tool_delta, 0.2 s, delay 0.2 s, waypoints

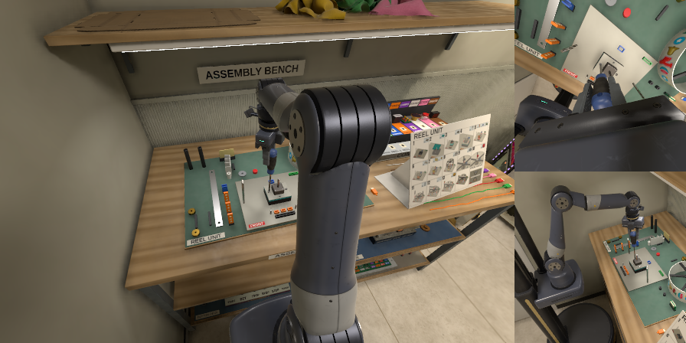R 39 458 536, 1 100 0, 43 0 91, 31. Base. Camera 688, 0 70 72, 100 0 0

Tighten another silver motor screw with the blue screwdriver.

R500495500500500443491 B501500500
